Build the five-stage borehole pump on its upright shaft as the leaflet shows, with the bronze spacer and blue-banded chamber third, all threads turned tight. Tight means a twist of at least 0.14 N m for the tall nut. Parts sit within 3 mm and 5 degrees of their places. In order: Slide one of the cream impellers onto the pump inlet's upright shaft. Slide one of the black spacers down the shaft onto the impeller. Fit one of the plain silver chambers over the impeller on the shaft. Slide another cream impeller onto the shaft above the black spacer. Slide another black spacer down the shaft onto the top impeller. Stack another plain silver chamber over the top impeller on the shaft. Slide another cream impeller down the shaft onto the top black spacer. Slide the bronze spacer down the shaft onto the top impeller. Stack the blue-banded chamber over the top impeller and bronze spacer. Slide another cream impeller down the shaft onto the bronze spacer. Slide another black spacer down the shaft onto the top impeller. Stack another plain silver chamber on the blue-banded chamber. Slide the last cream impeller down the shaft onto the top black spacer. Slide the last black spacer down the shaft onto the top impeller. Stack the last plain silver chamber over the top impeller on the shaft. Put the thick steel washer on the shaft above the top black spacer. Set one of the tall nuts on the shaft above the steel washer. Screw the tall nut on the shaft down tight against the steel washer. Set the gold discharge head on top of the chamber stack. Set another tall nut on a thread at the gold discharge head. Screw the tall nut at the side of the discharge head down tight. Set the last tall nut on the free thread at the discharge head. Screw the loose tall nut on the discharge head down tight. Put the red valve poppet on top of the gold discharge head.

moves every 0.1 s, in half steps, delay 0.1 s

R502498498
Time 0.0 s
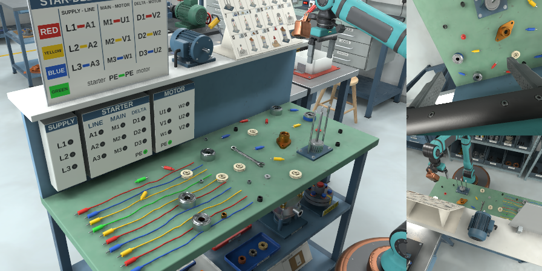C528 R616617627500600500419500441110

R495498478
R484496447500498500500
R471494411498496498500
R464494389498494498500
R458494377496494498500
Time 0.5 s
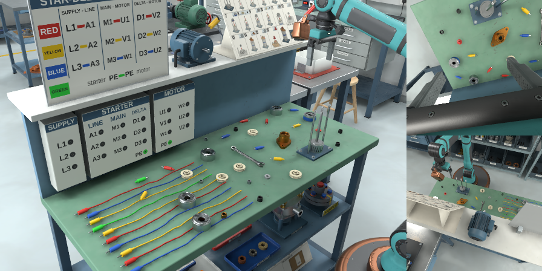C528 R613616617501600499420500440110

R456496372496494500500
R456496370496494500500
R458494371496494498500
R458494371496494498500
R456494370496494498500
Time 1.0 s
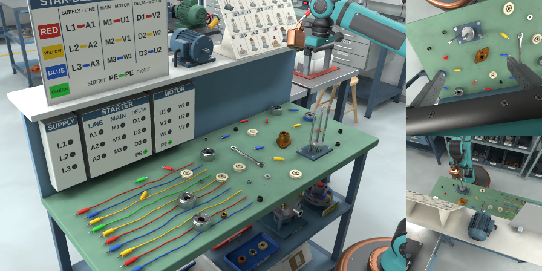C528 R602616585503600498424501436110

R456496370496494500500
R456496372496494500500
R462494385496494500500
R469494405
R482496437496498500500
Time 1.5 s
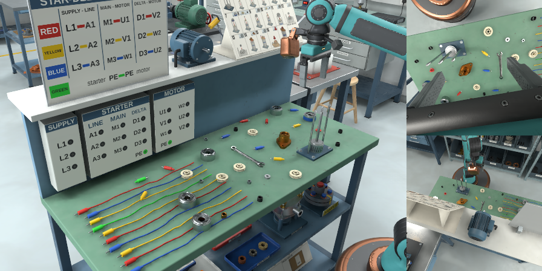C528 R592615561504600496427501432110

hold
R500498490498500500500
hold
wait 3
R502496500
R504494498
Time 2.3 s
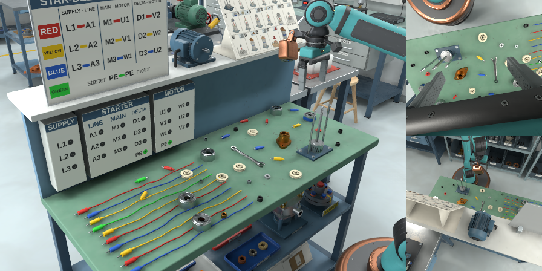C528 R590615555505600495427500432110

hold
hold
hold
hold
B500504500
B498515500
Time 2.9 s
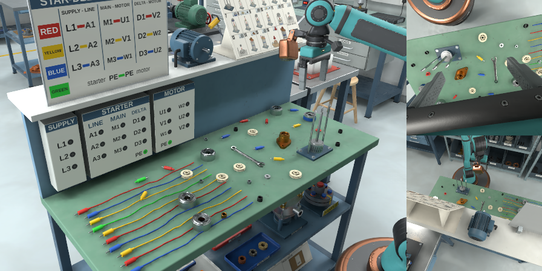C528 R591615555505600495427500432110

B497529500
B495543500
B494552500
B494558500
B494560500
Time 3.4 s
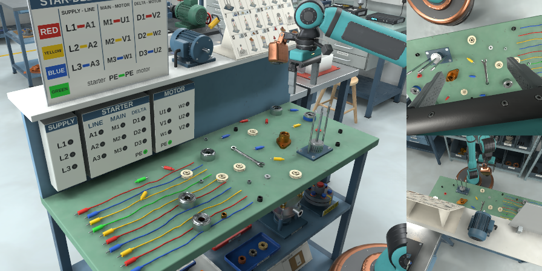C528 R578615543505600495427500432110

B494558500
B495551500
B496541500
B497528500
B498513500
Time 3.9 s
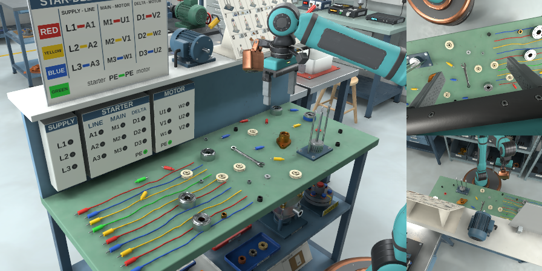C528 R555615523505600495427500432110

hold
hold
hold
hold
hold
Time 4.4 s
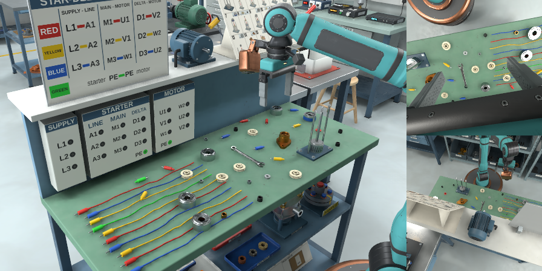C528 R554615522505600495427500432110

hold
R514520504498528498496
R526544513494556496491
R537564517490578496500
R539570519490584496495
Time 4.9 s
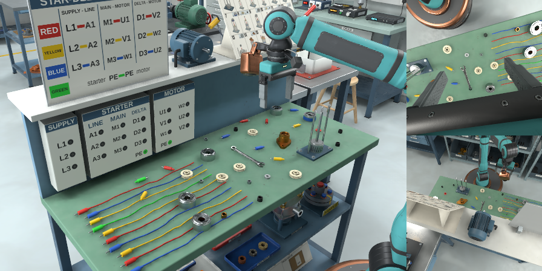C528 R556618523505600493417500444101

R537572519490586498500
R535572519490588498495
R535572519490588500500
R535570521490588502495
R535570521490588504500
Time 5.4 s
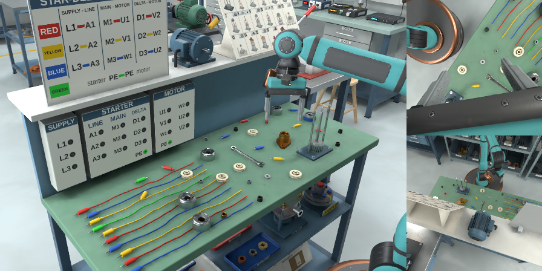C528 R564635527499598482400500508091

R535570523490588506495
R533572523492586506500
R533572523492586508495
R531572525494588508500
R533570527494588510495
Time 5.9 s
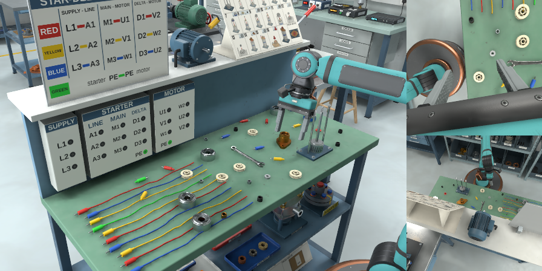C528 R571652533481596481429500570076

R533570527496588510500
R535570527498588510495
R535572529500588510500
R535572531502588512495
R537574531504586512500
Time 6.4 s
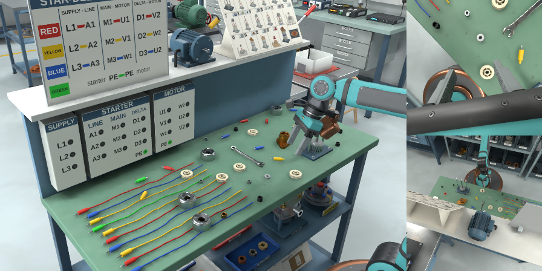C528 R579668539465594496491501600066

R535574529504582510500
R527570523504562508500
R518562515504540504500
R510540506502520502500
R504518502
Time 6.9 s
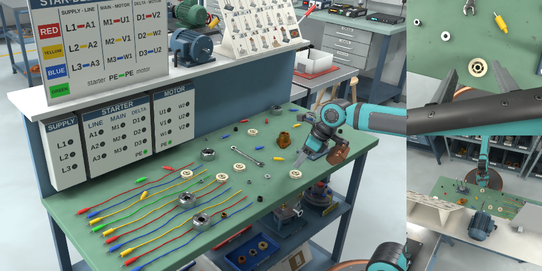C528 R586685545462591519545500589061

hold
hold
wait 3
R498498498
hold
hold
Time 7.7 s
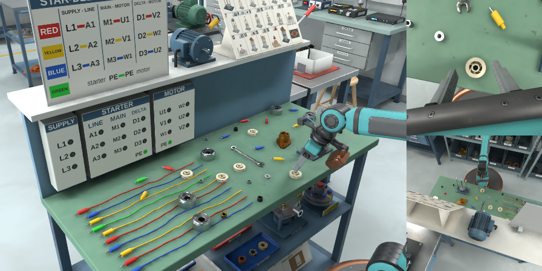C528 R586687545463591520548500588061

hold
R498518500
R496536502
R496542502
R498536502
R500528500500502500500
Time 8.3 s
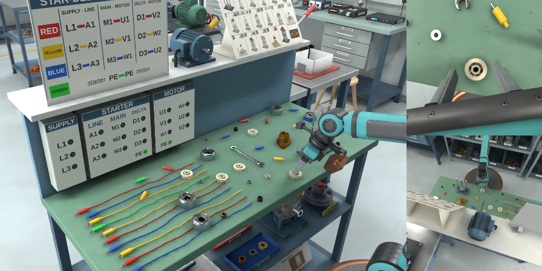C528 R585693546463591520548500588061

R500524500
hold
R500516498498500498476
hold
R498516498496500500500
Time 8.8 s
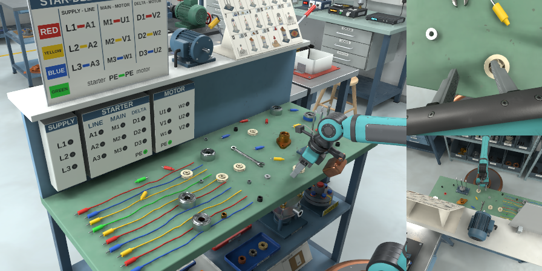C528 R585695546463590522549498587046

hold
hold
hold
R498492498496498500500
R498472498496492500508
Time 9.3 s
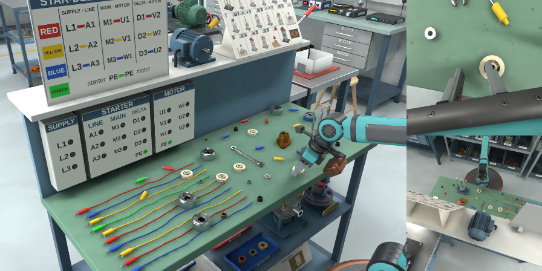C528 R585695546463590522549498587037

R502462504496470500500
R508466512498448500500
R511474518498432500508
R513480520500422500500
R513484520500418502507
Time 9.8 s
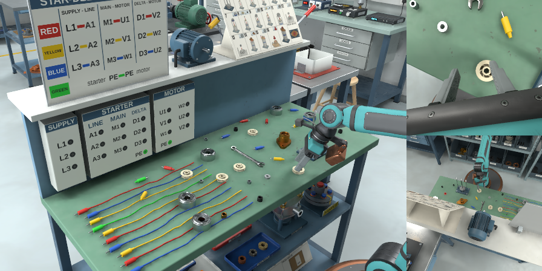C528 R587689548459591508518500598053

R515492519500420500500
R513498516500432500500
R510500508500458500500
hold
hold
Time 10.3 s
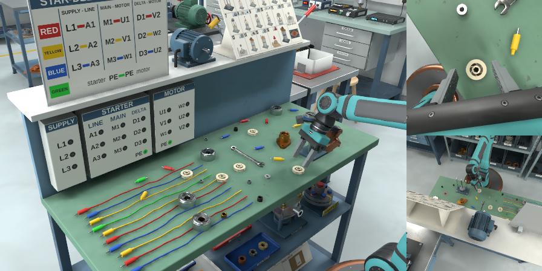C528 R589688552460591486468500595060

hold
hold
R500516500500498500500
R500532502500496500500
R500540502
R500534500
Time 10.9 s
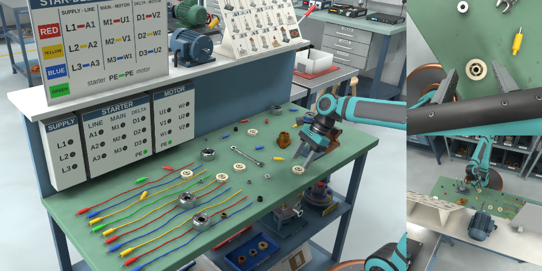C528 R589691552460591486466500594060

R502526498
R502520498
R502512498500498500500
hold
hold
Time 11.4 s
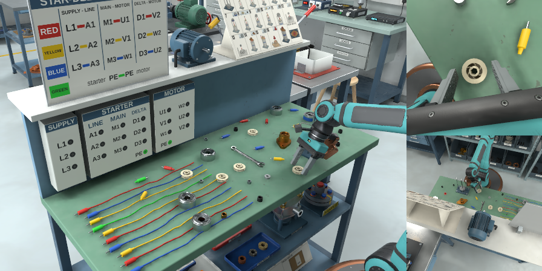C528 R589697552460591485466500594060

hold
R502498498500500500477
hold
hold
hold
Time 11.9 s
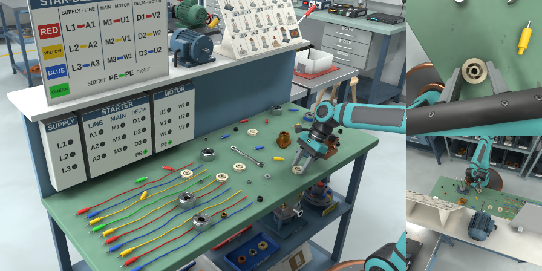C528 R589697552460591485465500594043

hold
R500498500502500500493
R500498500502500500504
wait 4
R502468498
R502434498
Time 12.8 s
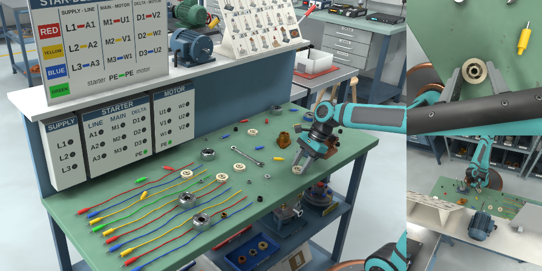C528 R589697552460591486465500594043

R502400498
R502384500500502500500
R504376506498512500500
R510376514498526500500
R519386529500548502500
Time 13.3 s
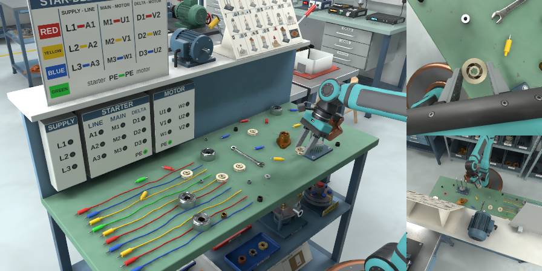C528 R590674553460591487469500595043

R527398541500568502500
R532412549500580500500
R536420553500586500500
R536424553502586500500
R538426553502586500500
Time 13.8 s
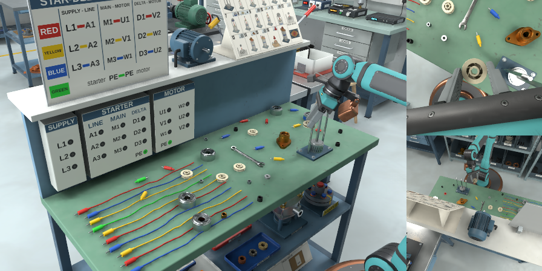C528 R596653563459591510524500597043

R544428559502586500500
R550432566500584500500
R557450578500568500500
R563472582500548500500
R554500572
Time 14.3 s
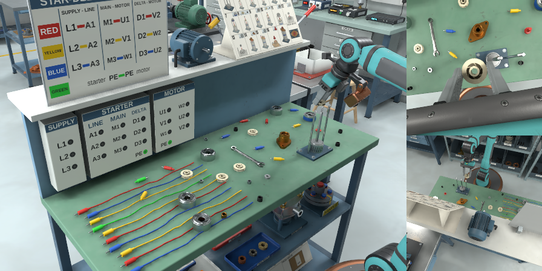C528 R607639578472591531576501565043

R540518551502510498500
R523536529
R512540512
R506528502500500500500
hold
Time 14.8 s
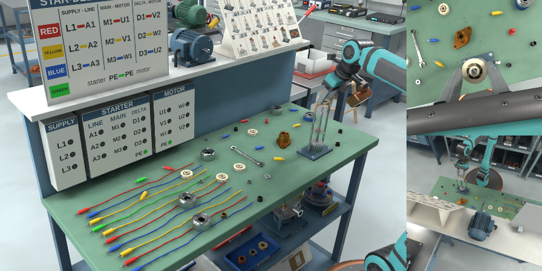C528 R614644587475591534580500560043

hold
hold
R500500500500498500500
R500502502500496500500
R500502502
R500504500
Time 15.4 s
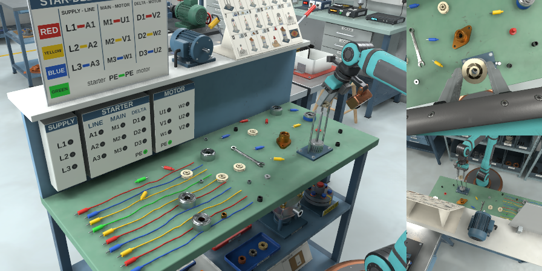C528 R614645588475591533579500561043

R500516498
R502534498
R502548498
R502554500
R502564498
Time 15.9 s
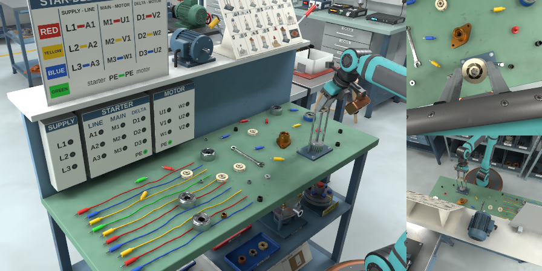C528 R614652588474591533579500561043

R500576498
R500588498
R502592498
R502590498
R502584498
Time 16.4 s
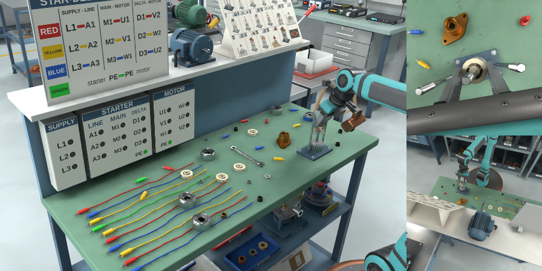C528 R614671588475591533579500561043

R500564498
R500544498
R500528498
R502524498
R502516498
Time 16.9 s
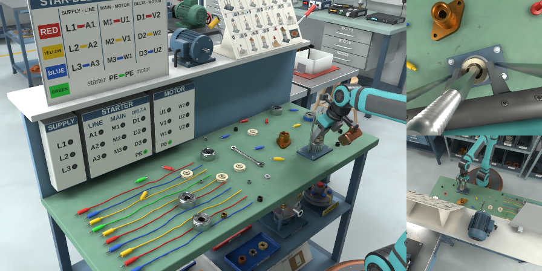C528 R614684588475591533579500561043

hold
hold
R500500498500498500510
R500500498500498500505
hold
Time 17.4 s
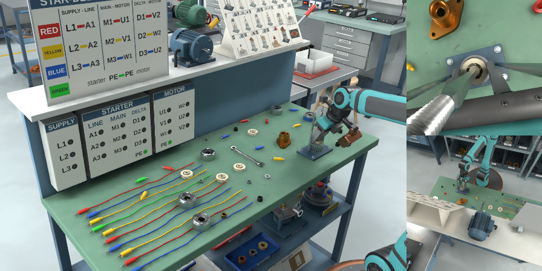C528 R614685588474591533579500561053

hold
R504496494
R521488475
R542480453
R562474444500500500497
R573476456
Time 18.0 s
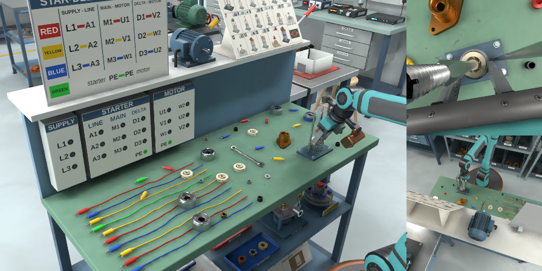C528 R617684584474591533579500562048

R578486507500498500496
R578498559500498500491
R575510597500498500500
R569516604500498498500
R553528582500498498500
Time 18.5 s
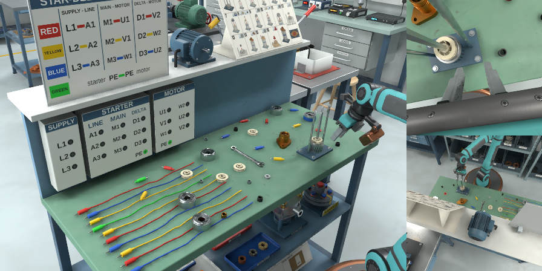C528 R633682588473590533578501563036

R536536555
R519530527
hold
R502502502
hold
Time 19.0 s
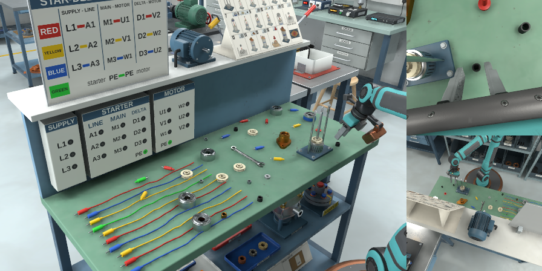C528 R641688600473591532577500564036

hold
R500516502500498500500
R498532504
R498540504
R500534502
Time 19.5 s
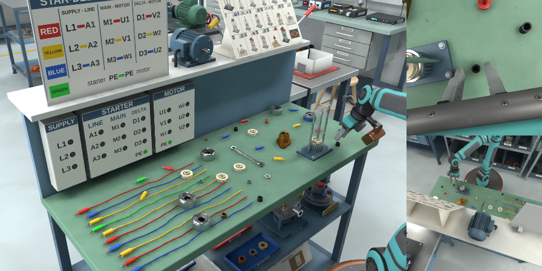C528 R641692600473591532577500564036

R500526500
R500520500
R500512500
hold
R502500498
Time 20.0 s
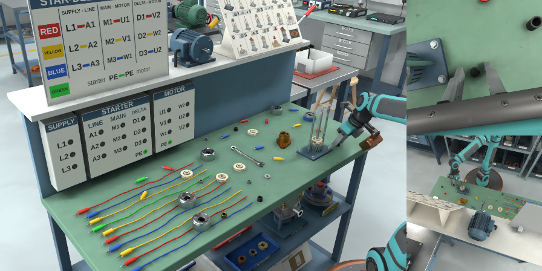C528 R641697601473591532577500564036

R502498498500500500475
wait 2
R500498498
hold
R500498498500500500494
hold
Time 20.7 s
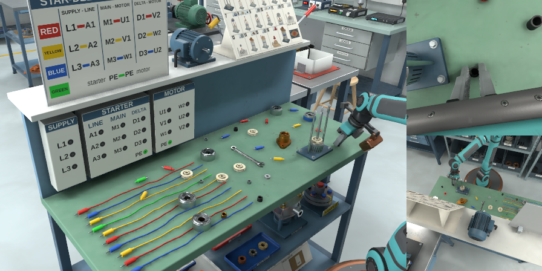C528 R641697601473591532577500564016

hold
R502468498
R502434498
R500400498
R500384498
R500376498
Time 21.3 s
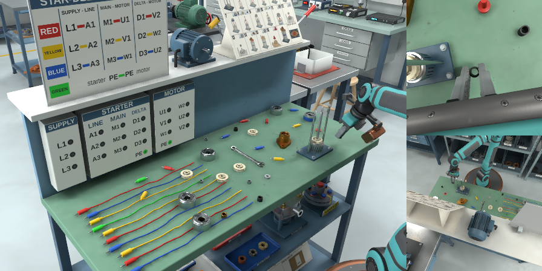C528 R641685601473591532577500564016

R500374498
R500374498
R498374498
R482380489
R463388481
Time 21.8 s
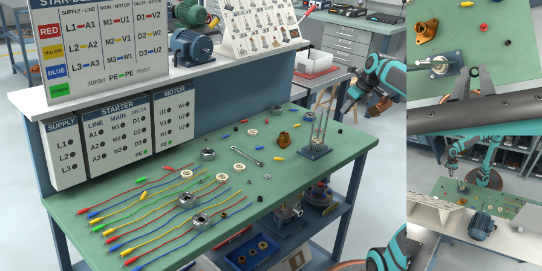C528 R640657601473591532577500564016

R437408468
R415428457
R404448453
R404464451
R421494461
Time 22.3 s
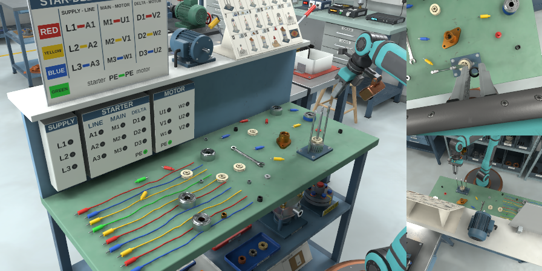C528 R624639593474591533577499564016

R445518472
R468538485
R484542491
R494530494
hold
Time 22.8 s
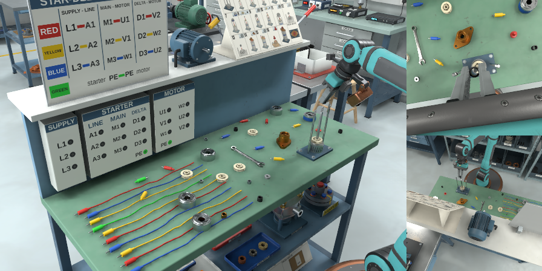C528 R614645588473591532577500564016

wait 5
R504498498
hold
hold
hold
R500500498
R500504500
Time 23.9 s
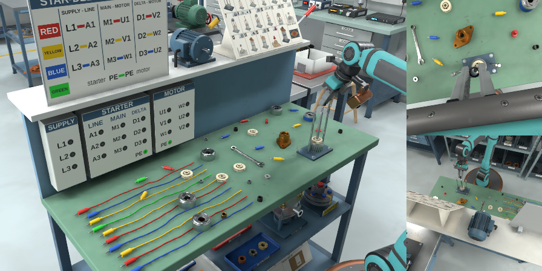C528 R614646588473591532577500564016

R500518500
R500534498
R500544498
R500550498
R502560498
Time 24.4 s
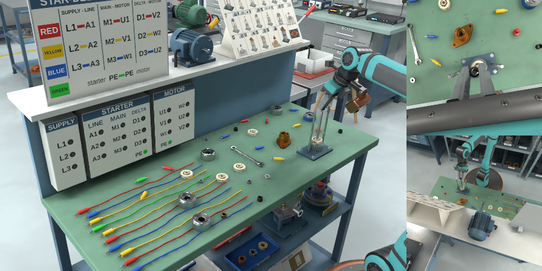C528 R613651588473591532577500564016

R502570498
R502580498
R502584498
R502582498
R502574498
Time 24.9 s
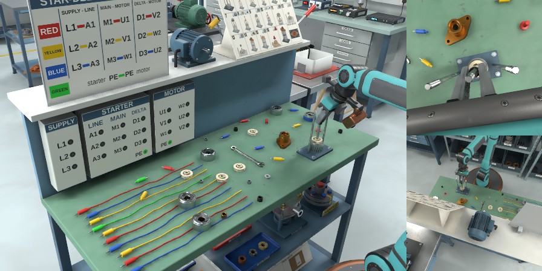C528 R614668588473591532577500564016

R500554498
R500538498
R502526498
R502522498
hold
